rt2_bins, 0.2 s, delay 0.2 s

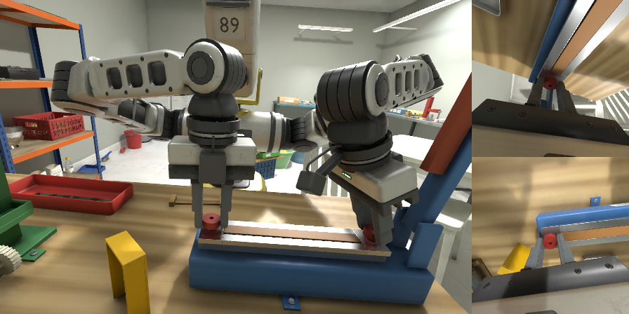R 451 -10 99, 0 1 -100, -12 99 1, 27. L 450 233 102, -9 41 -91, -98 -22 0, 26. Base. Camera 742 23 295, -95 -1 -32, -3 100 7

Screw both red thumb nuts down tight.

0 128 128 128 128 129 36 254 128 128 128 128 128 36 255 128 128 128
